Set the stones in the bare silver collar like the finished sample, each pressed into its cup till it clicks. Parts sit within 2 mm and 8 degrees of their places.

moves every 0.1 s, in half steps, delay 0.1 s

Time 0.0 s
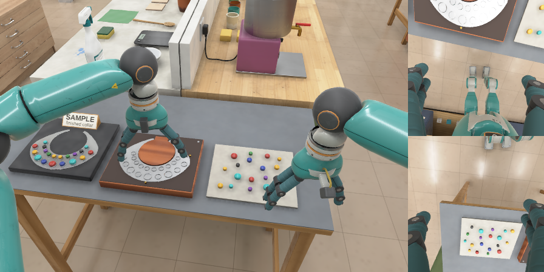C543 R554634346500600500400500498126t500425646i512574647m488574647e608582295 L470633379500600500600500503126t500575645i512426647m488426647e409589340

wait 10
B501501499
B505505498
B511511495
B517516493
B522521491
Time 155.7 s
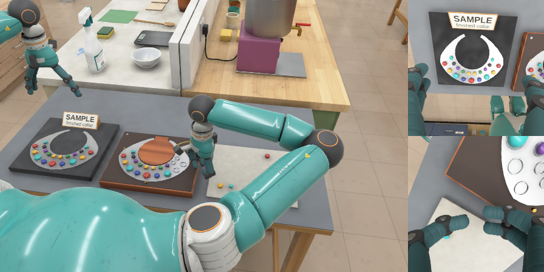C543 R506680402500600500453499588016t500483630i512516631m488516630e574624366 L387633445500600500599500486126t500575645i512426647m488426647e339597393

R552528478
R530518487
R513508496
R504502499
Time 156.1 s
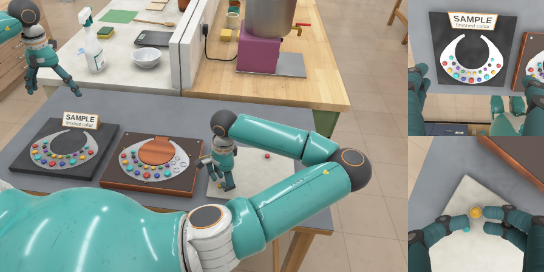C543 R515685397500600500452500588016t500483630i512516631m488516630e579624358 L387633445500600500599500486126t500575645i512426647m488426647e338597393

hold
hold
R498512499
R498524499e499504504
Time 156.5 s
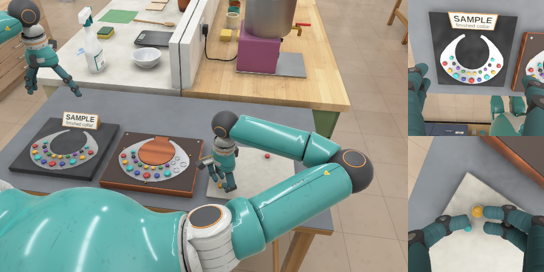C543 R515686397500600500452500588016t500483630i512516631m488517630e579625358 L387633445500600500599500486126t500575645i512426647m488426647e339597393

R498526499
R498518501
R500510500
hold
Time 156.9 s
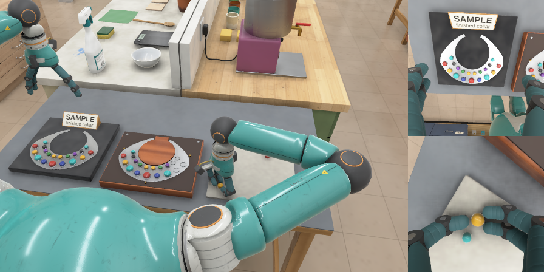C543 R515690397500600500452500588016t500483629i512516630m488517630e579625358 L387633445500600500599500486126t500575645i512426647m488426647e339597393

hold
Rt500504500i500495500m500496500
hold
R501500502t500504500m500496500
Rt500503500i500495500m500496500
Rt500498500i500495500m500500501
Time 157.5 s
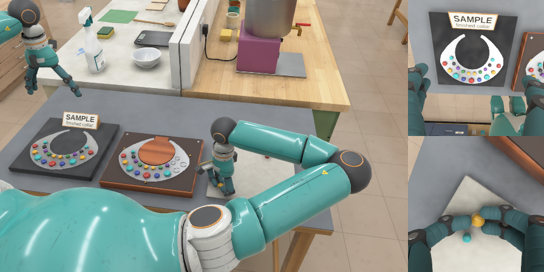C543 R515690397500600500452500588009t500486629i512512631m488513630e579626358 L387633445500600500599500486126t500575645i512426647m488426647e339597393

R500502500t500500499i500499499m500500499
R500494500i500501499m500500499
R501480498t500502499i500500499m500498499
R490468503500502500500
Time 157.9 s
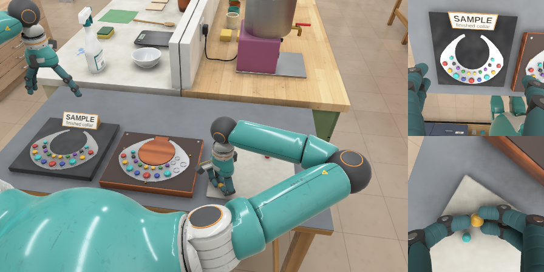C543 R515689397500600500452500588009t500485629i512511630m488513630e579625358 L387633445500600500599500486126t500575645i512426647m488426647e339597393

R471464509500508500500i500499500m500499500
R441456520500518500500
R407444532500526500500m500499500
R388456537500532500500e419492607
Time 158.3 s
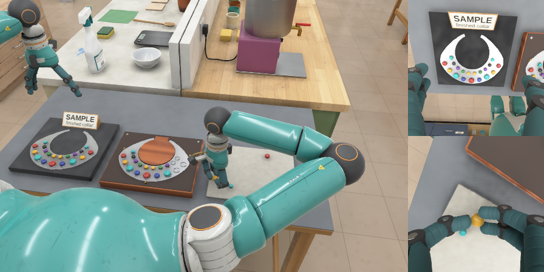C543 R506680400500600500461500592009t500486629i512511630m488513630e571624371 L387633445500600500599500486126t500575645i512426647m488426647e339597393

R385490536500534500500e409496600
R404514528500528500500e419510578
R437518519500520500500e444516550
R468514512e471508523
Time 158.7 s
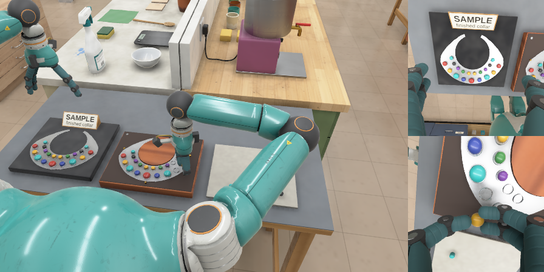C543 R483678407501600500482500598009t500486629i512511630m488513631e554625388 L387634445500600500599500486126t500575645i512426647m488426647e339598393

R487510504501504502500e492504507
R498508501
hold
hold
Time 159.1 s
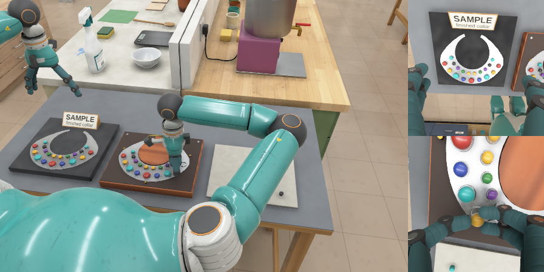C543 R481680408500600500486500599009t500486629i512511630m488513631e553626389 L387633445500600500599500486126t500575645i512426647m488426647e339597393

hold
R498508501
R498514501
R498514501
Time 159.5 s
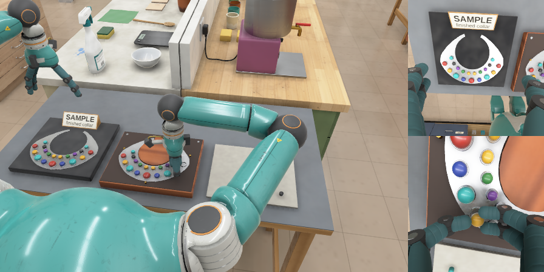C543 R481681408500600500486500599009t500486629i512511630m488513631e553627389 L387633445500600500599500486126t500575645i512426647m488426647e339597393

R500510500
R500506500
hold
hold
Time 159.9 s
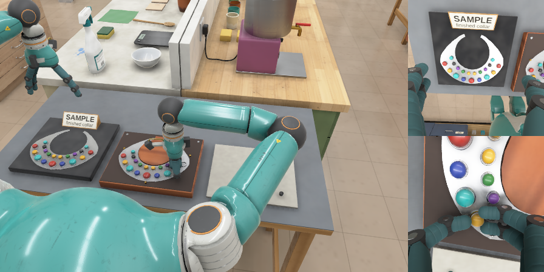C543 R481683408500600500486500599009t500486629i512511630m488513631e553627390 L387633445500600500599500486126t500575645i512426647m488426647e339597393

Rt500501500
hold
Rt500499500i500501500m500501500
Rt500498500i500503500m500503500
Rt500497500
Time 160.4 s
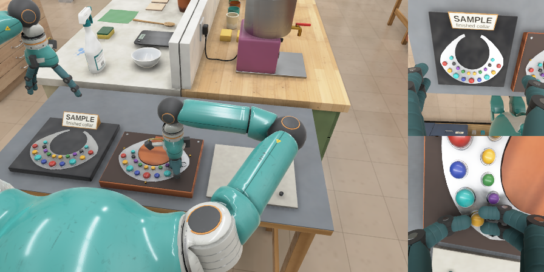C543 R481683408500600500486500599011t500485629i512512630m488513631e553627390 L387633445500600500599500486126t500575645i512426647m488426647e339597393

Ri500503500m500503500
Ri500503500
hold
R500498500
R500488500
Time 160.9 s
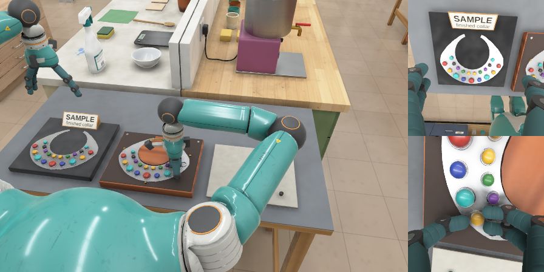C543 R481683408500600500486500599016t500483629i512516630m488516631e553627390 L387633445500600500599500486126t500575645i512426647m488426647e339597393

R499480504
R499484517
R498494528
R498504521
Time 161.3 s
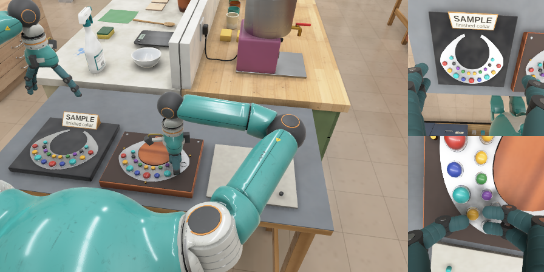C543 R480680412500600500486500599016t500483629i512516630m488516631e552626390 L387633445500600500599500486126t500575645i512426647m488426647e339597393

R498512509
R500520500
R499524498
R500524500
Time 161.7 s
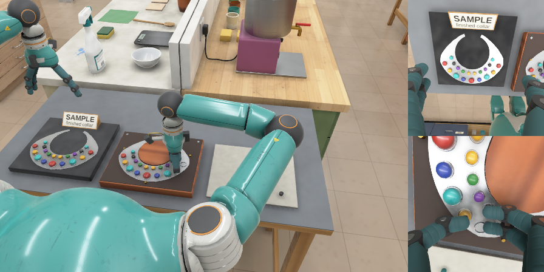C543 R480682412500600500486500599015t500484626i512516630m488516631e551627391 L387633445500600500599500486126t500575645i512426647m488426647e339597393

Rt500498505
hold
R499516504502500499500t500497507
Rt500496508
R499514502t500496508
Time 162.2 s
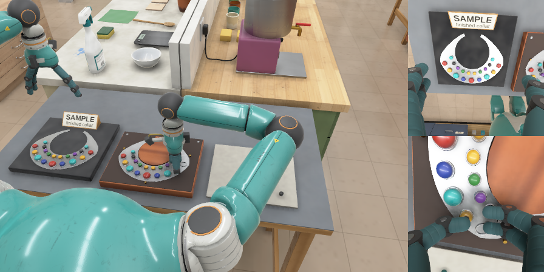C543 R480682412500600500485500599015t500484626i512516630m488516631e551628391 L387633445500600500599500486126t500575645i512426647m488426647e339597393

R499498502t500496508
R502480501t500496508
R516472497500498500500t500496506
R535468490500496500500t500499500
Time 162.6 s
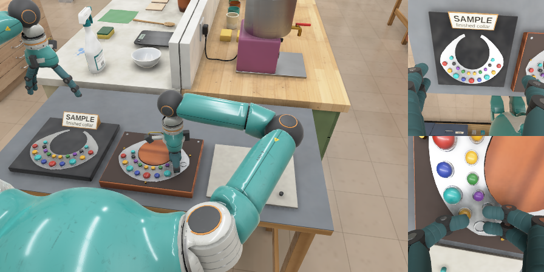C543 R481679413500600500485500599018t500481633i512516630m488516631e552626390 L387634445500600500599500486126t500575645i512426647m488426647e339597393

R561478482502492499500t500502496
R587488478502490499500
R609496472500488500500t500502497e581486414
R618498469498486501500e584482396
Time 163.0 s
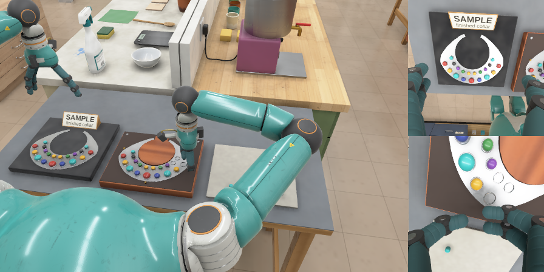C543 R496675409500600501479499598017t500482631i512516630m488516631e567623376 L387633445500600500599500486126t500575645i512426647m488426647e339597393

R622500468498484501500e573482387
R622502468500484500500e562482379
R620500469500486500500e547472378
R620502469499486498500
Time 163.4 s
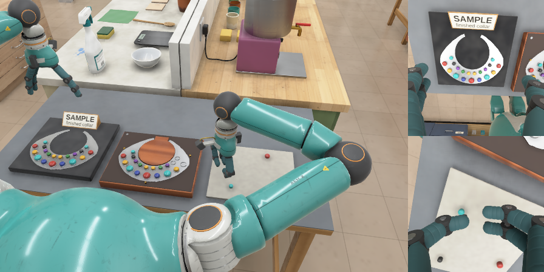C543 R523675402499600500468499595016t500483630i512516631m488516631e581618349 L387633445500600500599500486126t500575645i512426647m488426647e339597393

R623512470499484498500
R618524469500484500500
R609536472500486500500
R593542477500488500500
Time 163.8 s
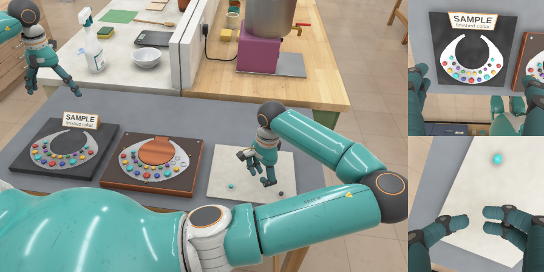C543 R550679395499600500457500590016t500483630i512516630m488516631e584612326 L387633445500600500599500486126t500575645i512426647m488426647e339597393

R564534485500492500500
R539520491499496498500
R517508495
R506502498
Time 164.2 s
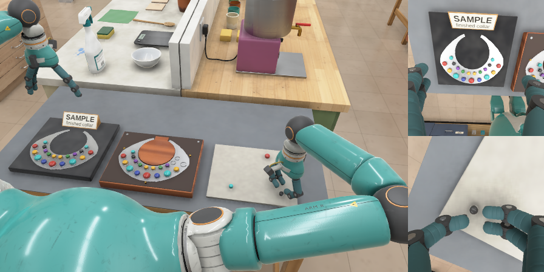C543 R562685391500600500453500588016t500483630i512516630m488516631e583610321 L387633445500600500599500486126t500575645i512426647m488426647e339597393

hold
hold
R496512501
R496524501
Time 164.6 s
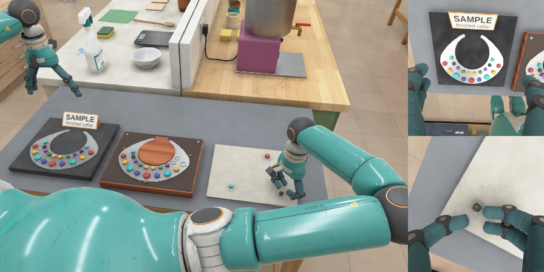C543 R562686391500600500453500588016t500483630i512516630m488516631e583610322 L387633445500600500599500486126t500575645i512426647m488426647e339597393

R498526501
R498520499
hold
R500502500
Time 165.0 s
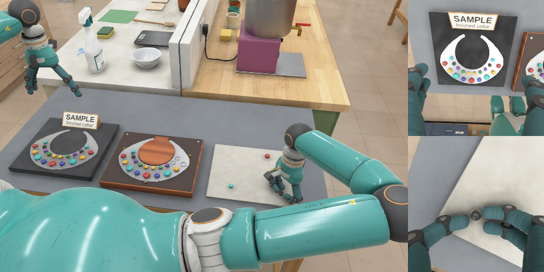C543 R562690391500600500453500588016t500483629i512516630m488516630e583611323 L387633445500600500599500486126t500575645i512426647m488426647e339597393

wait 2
Rt500504500i500495500m500495500
hold
Rt500504500
Rt500504500i500495500m500495500
Rt500498500i500500501m500495500
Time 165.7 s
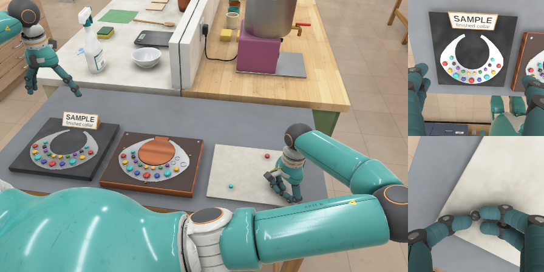C543 R562690391500600500453500588007t500487629i512512631m488511630e583611323 L387633445500600500599500486126t500575645i512426647m488426647e339597393

Rm500495500
Ri500501500m500495500
Rt500501500i500499500m500500499
Rt500503500m500501500
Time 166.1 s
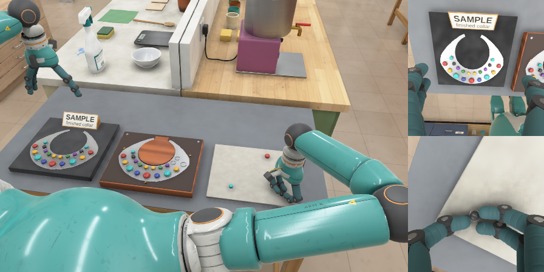C543 R562690391500600500453500588007t500485629i512511631m488506630e583611323 L387633445500600500599500486126t500575645i512426647m488426647e339597393

Ri500498500
R500492500
R500480500
R492470502502498499500i500497499m500499500
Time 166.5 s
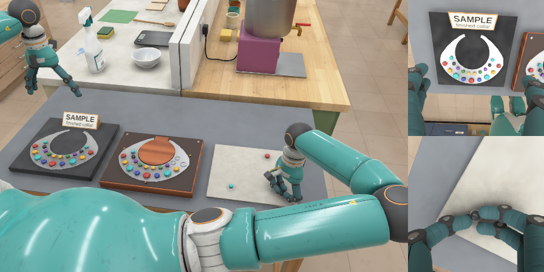C543 R562688391500600500453500588005t500487630i512511631m488508630e583610322 L387633445500600500599500486126t500575645i512426647m488426647e339597393

R477468507
R452458514500496500500
R422444525498492501500
R399450532498490501500
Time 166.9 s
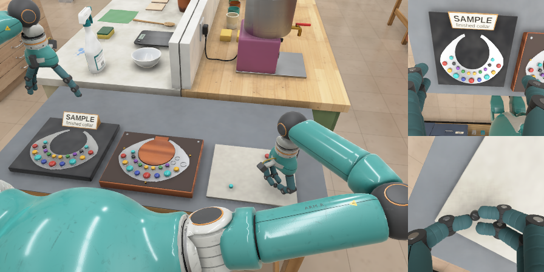C543 R551678395500600500450500586005t500487630i512511631m488507630e584612328 L387633445500600500599500486126t500575645i512426647m488426647e339597393

R385476536500490500500e495532602
R378494540500490500500e483534620
R378500540500490500500e468532626
R378500538500488500500e456530626
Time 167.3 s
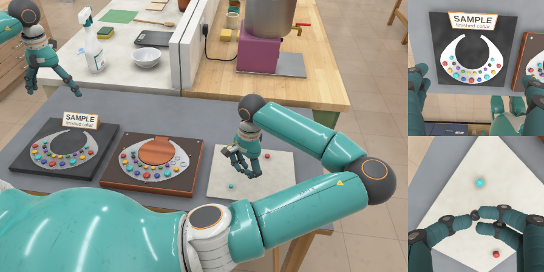C543 R525675403500600500443500582005t500487630i512511631m488507630e580619353 L387633445500600500599500486126t500575645i512426647m488426647e339597393

R378500538500488500500e444524621
R376500539501488502500
R376502539501490502500
R384504537500490500500
